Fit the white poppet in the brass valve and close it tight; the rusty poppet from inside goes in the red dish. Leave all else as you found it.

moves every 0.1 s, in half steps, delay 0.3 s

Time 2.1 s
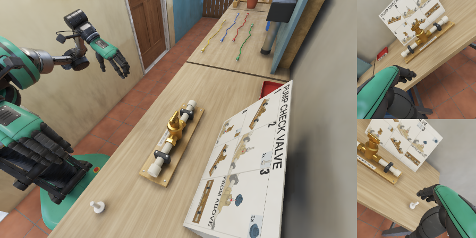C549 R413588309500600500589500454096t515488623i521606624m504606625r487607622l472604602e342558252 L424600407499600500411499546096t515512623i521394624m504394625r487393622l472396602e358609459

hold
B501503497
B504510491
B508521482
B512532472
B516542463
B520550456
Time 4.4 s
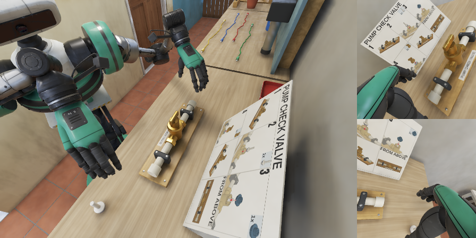C549 R451588302500600500557500418096t515488623i521606624m504606625r487607622l472604602e361558284 L506600384499600500443499582096t515512623i521394624m504394625r487393622l472396602e471609461

hold
hold
hold
hold
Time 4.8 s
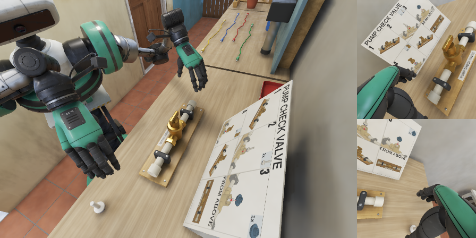C549 R450588302500600500557500418096t515488623i521606624m504606625r487607622l472604602e361558284 L506600384499600500443499582096t515512623i521394624m504394625r487393622l472396602e471609461

Lm500502500
Li498500500m500519499r500511501l500502501
Li496500500m500544485r500542494l502524507
Li495500500m501556462r502564467l506554496
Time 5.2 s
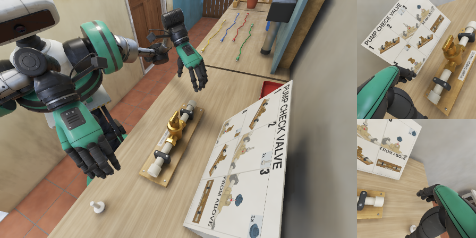C549 R450588302500600500557500418096t515488623i521606624m504606625r487607622l472604602e361558284 L505600384499600500443499582096t515512623i521394624m504394625r487393622l472396602e471609461

Li496500500m502543456r503553448l507562468
Lm502519468r502525453l504539454
Lr501504475l502513465
Lm501501493l501500485
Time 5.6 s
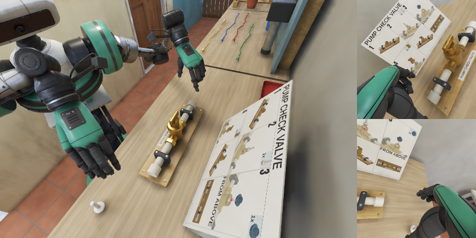C549 R450588302500600500557500418096t515488623i521606624m504606625r487607622l472604602e361558284 L506600384499600500443499582077t515512623i517395624m505446601r488448604l476435606e471609461

Li500503501m500500495r500500497l501500493
R492500483500504500500 L497490489500508500500t500494501i500511501
R481500457500510500500 L492476472500522500500t500489501i500516501
R467500429500518500500 L488468456500534500500t500488501i500514500
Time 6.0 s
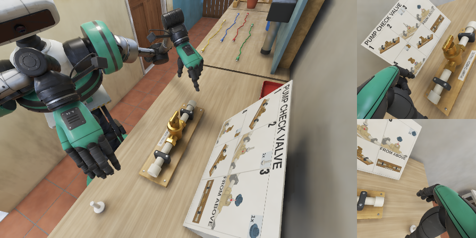C549 R450588302500600500557500418096t515488623i521606624m504606625r487607622l472604602e361558284 L506600384499600500443499582072t515512623i515395624m506456577r490460568l479461563e471609461

R456500411500522500500 L487470446500538500500t500487500i500512500
R448498406500526500500 L484482435499540499500t500487500i500507500
R444498407500526500500 L480494425499546499500t500487500i500506500
R445498417500524500500 L479504418499552499500t500498500
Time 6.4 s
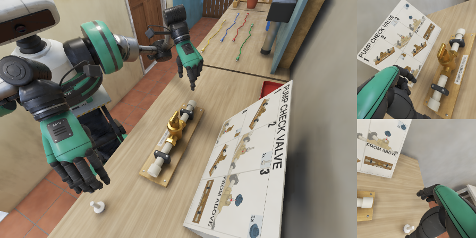C549 R446588292500600500550500413096t515488623i521606624m504606625r487607622l472604602e357558283 L504595378499600501457499590052t515501624i515411625m506456574r490460566l479461559e476605459

R450500428500520500500 L479508412497554500500t500490500i500513500m500500498r500499498l500500499
R464500451499514501500 L482510420497548500500t500499500i500503500m500501500r500499500l500500501
L484510435497540500500t500495500i500505500l500499500
R497498497 L491506459497526500500t499500500i500496500m500500501r500500501l500500501
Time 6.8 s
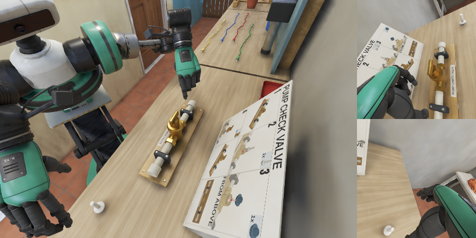C549 R434588275501600501534501406096t515488623i521606624m504606625r487607622l472604602e345560280 L500594363500600501489499599038t515490624i515419625m506456574r490460566l479461559e484593456

L496502482497512500500t500499500
hold
hold
Lt500501500
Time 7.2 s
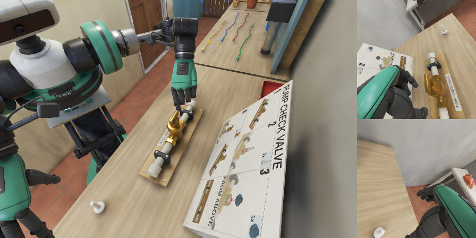C549 R431588270500600500530500405096t515488623i521606624m504606625r487607622l472604602e341560279 L497596351500600501514499599031t515485624i515423625m506457574r490459566l478461560e489577452

L500504500
L501520504
L504538507
L504544507
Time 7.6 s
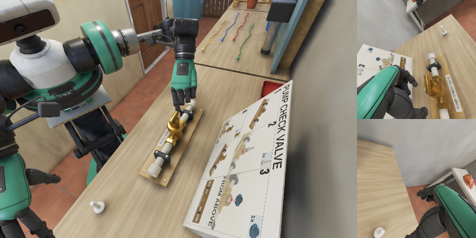C549 R431588270500600500530500405096t515488623i521606624m504606625r487607622l472604602e342560279 L497596351500600500514500599032t515485624i515421625m506456574r490460566l478461560e489577452

L501538504
L496524510
L493508518
L488500522
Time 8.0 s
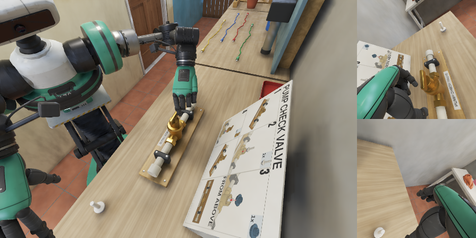C549 R431588271500600500530500405096t515488623i521606624m504606625r487607622l472604602e342560279 L497603352500600500514500599032t515486624i515421625m506456574r490460566l478461560e488582453

L483498519
L470498515i500502500e490516507
L462498506
L458498494
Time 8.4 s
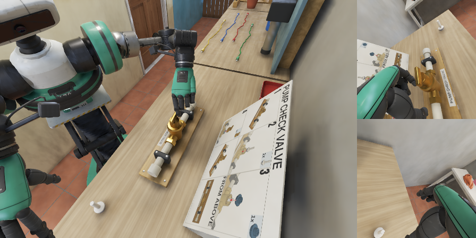C549 R431588270500600500530500405096t515488623i521606624m504606625r487607622l472604602e342560279 L496605355500600499514501599033t515486624i515419625m506456574r490460566l478461560e486588454

L462500481i502501500
R499500499 L472500468
L488500462
L506500461i501496501
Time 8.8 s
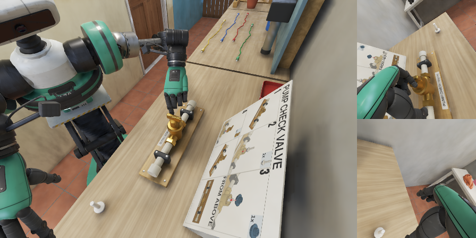C549 R431588271500600500530500405096t515488623i521606624m504606625r487607622l472604602e342560279 L489605356500600500514500599032t515486624i514423625m506456574r490460566l478461560e484591456

L522500465
L533498477i499495501
L540498489i499496500
L541498508i498496500
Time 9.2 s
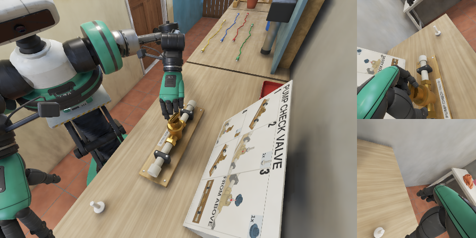C549 R431588270500600500530500405096t515488623i521606624m504606625r487607622l472604602e342560279 L488605349500600500514500599031t515486624i516423625m506456574r490460566l478461560e488582453

L535498522
L525498534500500500500
L511500540i498503499
L492500541i499505499
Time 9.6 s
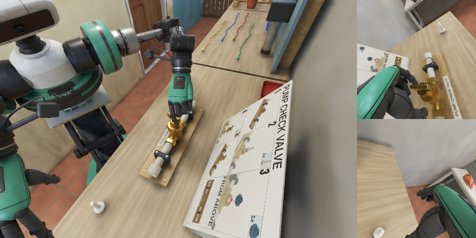C549 R431588270500600500530500405096t515488623i521606624m504606625r487607622l472604602e342560279 L495605348500600500514500599034t515486624i516417626m506456574r490460566l478461560e489576451

L477498533i499507499
L466498522i501508500
L459498509i502508500
L456498492
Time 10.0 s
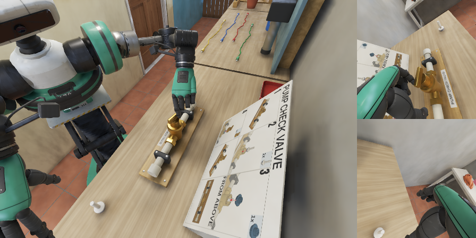C549 R431588270500600500530500405096t515488623i521606624m504606625r487607622l472604602e342560279 L496605355500600500514500599036t515486624i513415625m506456574r490460566l478461560e486586454

L464500477i502503500
L477500464i501500501
L492500460i501498501
L509500461i501495501
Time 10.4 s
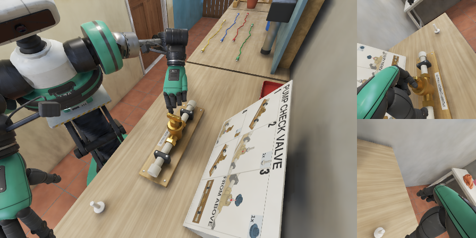C549 R431588271500600500530500405096t515488623i521606624m504606625r487607622l472604602e342560279 L489604356500600500514500599031t515486624i514425625m506456574r490460566l478461560e485591455

L525500468i500494500
L534498481i500493500
L540498495i499493500
L541498511i498494500
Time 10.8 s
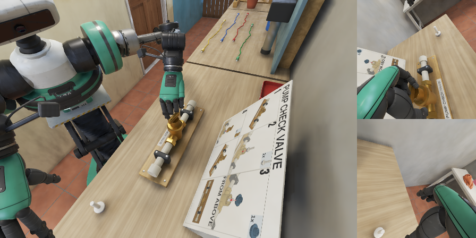C549 R431588271500600500530500405096t515488623i521606624m504606625r487607622l472604602e342560279 L488604349500600501514499599030t515486624i516426625m506456574r490460566l478461560e488581452

L535500525i498497500
L521500536
L505500540i499503500e484552515
L489498538i499506500e483548514
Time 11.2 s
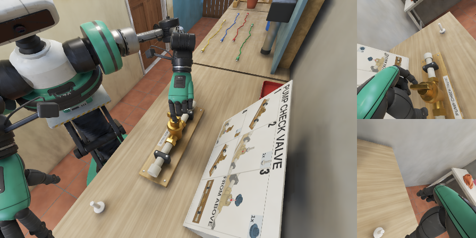C549 R431588270500600500530500405096t515488623i521606624m504606625r487607622l472604602e342560279 L495604348500600500515500599035t515486624i516416625m506456574r490460566l478461560e489576451

L475498532i500508500e483542514
L463498519i501509500e487530510
L457498505i502509500
L456498489500496500500i502507500
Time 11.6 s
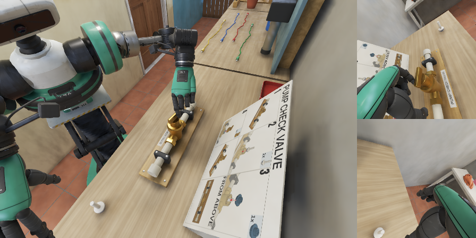C549 R431588270500600500530500405096t515488623i521606624m504606625r487607622l472604602e342560279 L496604355500600500514500599036t515486624i513414625m506456574r490460566l478461560e486586454

L462498475500490500500i502503500
L477500464500486500500i501500500
L491500459501486501500i501497500
L508500462500486500500i500495501
